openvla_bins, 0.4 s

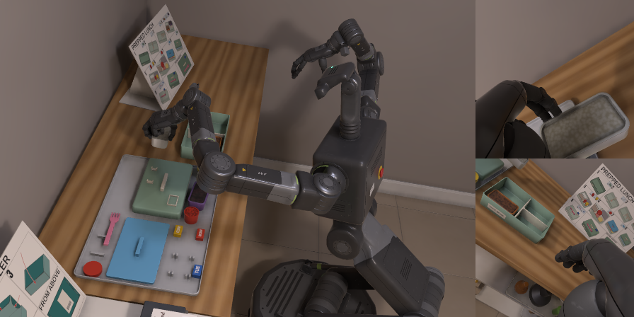R 265 -296 2088, -12 77 63, -99 -16 1, 96, tips 15 -12 123, 21 106 124, 4 106 125, -13 107 122, -28 104 102. L -265 -79 1955, -17 69 70, 98 18 6, 51, tips 15 -13 125, 24 -79 125, 6 -79 125, -10 -41 57, -22 -41 51. Base. Camera 1321, 12 -77 -62

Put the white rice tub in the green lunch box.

128 128 128 128 128 128 255 128 128 128 128 128 128 128 128 128 128 128 128 128 128 128 189 104 166 120 133 145 96 128 128 128 128 128 128 128 128 128 128 128 128 128 128 128 128 128 128
